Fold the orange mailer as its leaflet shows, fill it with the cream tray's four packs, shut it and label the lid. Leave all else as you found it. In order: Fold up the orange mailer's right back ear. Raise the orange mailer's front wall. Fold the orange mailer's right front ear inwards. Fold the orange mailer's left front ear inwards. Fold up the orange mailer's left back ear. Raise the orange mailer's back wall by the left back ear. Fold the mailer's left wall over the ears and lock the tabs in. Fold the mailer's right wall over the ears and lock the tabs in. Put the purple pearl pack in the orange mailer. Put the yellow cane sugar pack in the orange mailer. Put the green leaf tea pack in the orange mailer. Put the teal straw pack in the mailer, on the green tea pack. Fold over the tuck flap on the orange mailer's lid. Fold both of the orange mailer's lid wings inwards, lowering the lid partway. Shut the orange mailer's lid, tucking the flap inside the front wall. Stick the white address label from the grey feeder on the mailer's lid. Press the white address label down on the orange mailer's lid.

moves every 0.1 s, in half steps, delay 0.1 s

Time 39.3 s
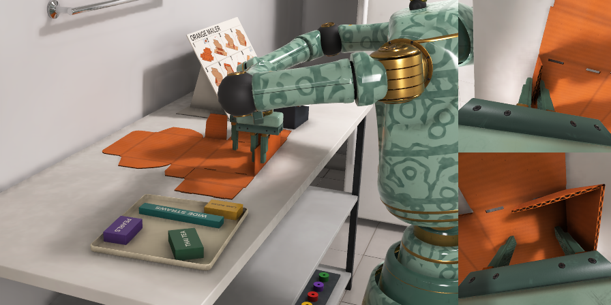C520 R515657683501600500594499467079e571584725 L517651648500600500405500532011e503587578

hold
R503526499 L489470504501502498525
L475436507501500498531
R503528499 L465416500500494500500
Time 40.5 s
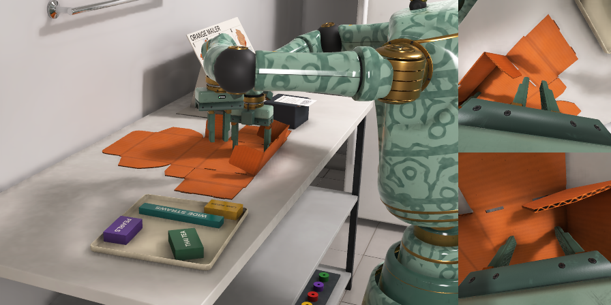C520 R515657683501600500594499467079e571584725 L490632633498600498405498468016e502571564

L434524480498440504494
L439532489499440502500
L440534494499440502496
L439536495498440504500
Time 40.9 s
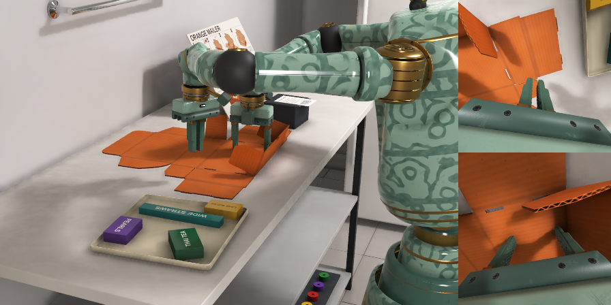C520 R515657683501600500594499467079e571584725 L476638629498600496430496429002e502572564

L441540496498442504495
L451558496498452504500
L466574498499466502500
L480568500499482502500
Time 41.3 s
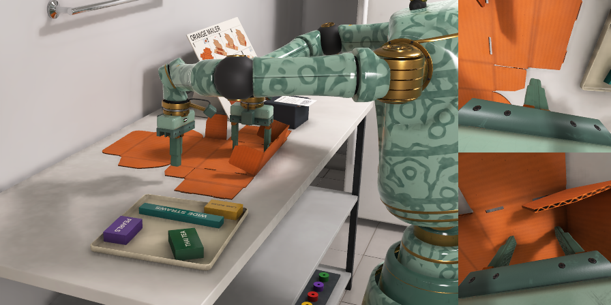C520 R515657683501600500594499467079e571584725 L465648627498600493463493407000e502576570

L493552501
L499528502
L499510502
hold
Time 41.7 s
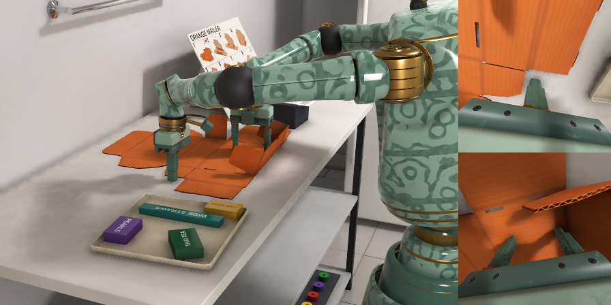C520 R515657683501600500594499467079e571584725 L463656627498600493468493406000e502582573

hold
L502506510
L505502518
L507502525
L506502522
L503504514
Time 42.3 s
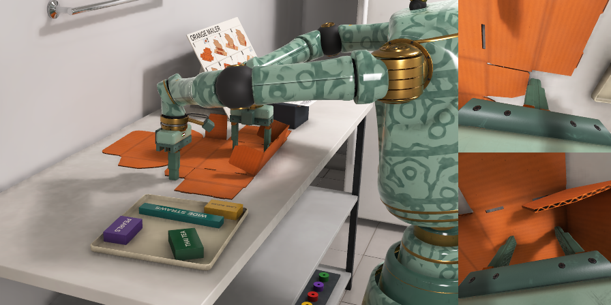C520 R515657683501600500594499467079e571584725 L464656630498600493468493406000e502582575

L502508510
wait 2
L501506507
L501502507
L501500507
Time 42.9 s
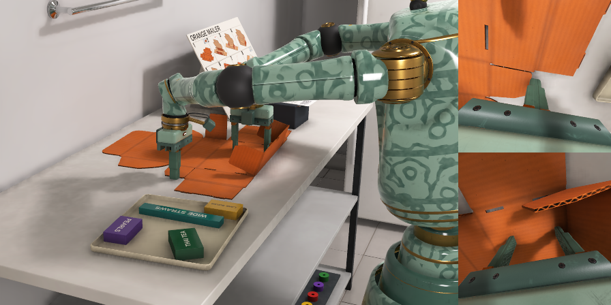C520 R515657683501600501594499467079e571584725 L464656630497600492468492406000e503582576

L501494507
L500490509
L502486510
L502482510
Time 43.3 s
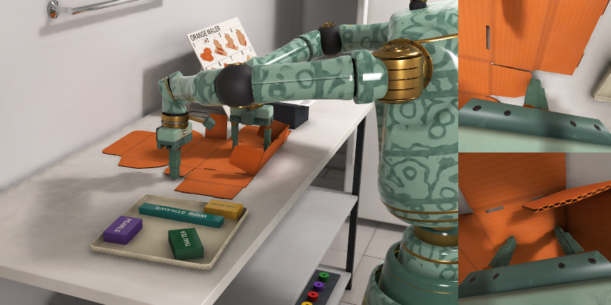C520 R515657683501600500594499467079e571584725 L464655630497600492468492406000e502582576

L503478512
L504474515
L505470518
L507468525
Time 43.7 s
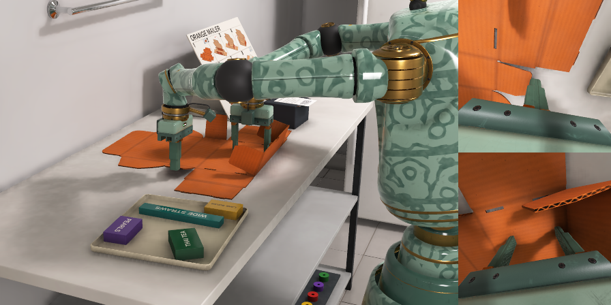C520 R515657683501600501594499467079e571584725 L465649632497600492468492406000e502579576

L509470530
L510476537
L512482542
L514492548
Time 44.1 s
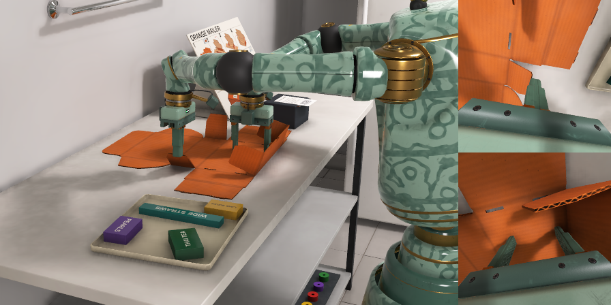C520 R515657683501600501594499467079e571584725 L466642636497600492468492406000e502575579

L515500550
L512500542
L512496538
L510500537
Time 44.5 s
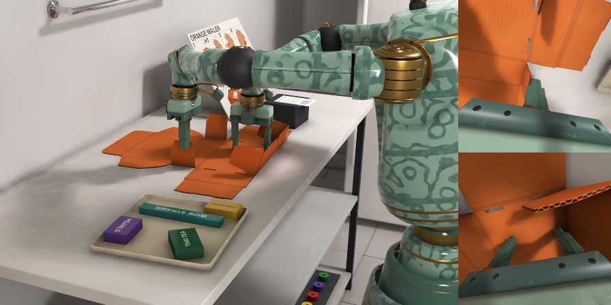C520 R515657683501600500594499467079e571584725 L470641646498600493467493406000e504575586

L510504537
L511508535
L511512535
L510518533
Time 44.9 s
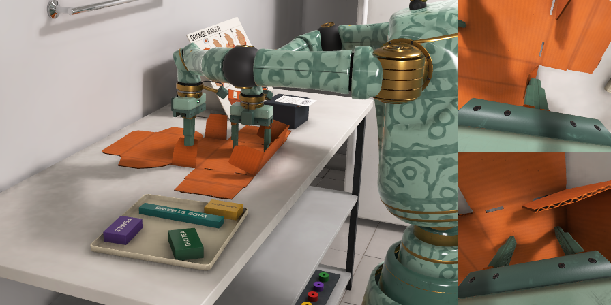C520 R515657683501600500594499467079e571584725 L472642653498600493467493406000e506576593

L509524530
L506528527
L505530524
L505534519
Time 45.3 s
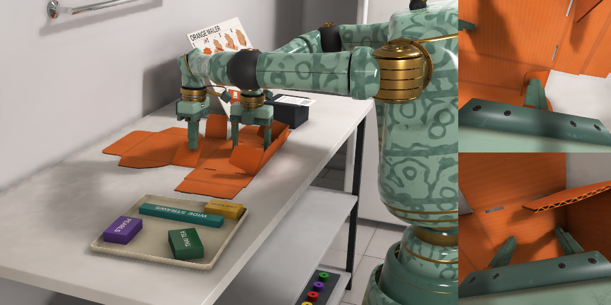C520 R515657683501600500594499467079e571584725 L474647659498600493467493406000e509579600

L504536515
L502530510
L500522504
L499514502
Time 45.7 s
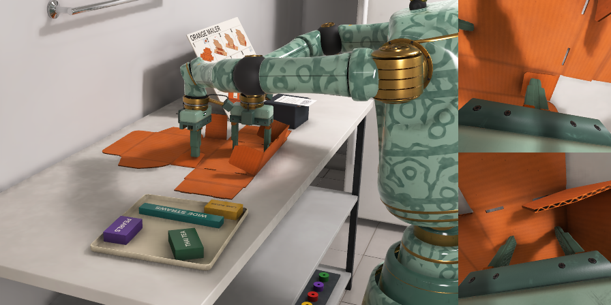C520 R515657683501600500594499467079e571584725 L475653662498600493467493406000e511583605

hold
hold
R503530499 L494484489
R503534499 L489462476
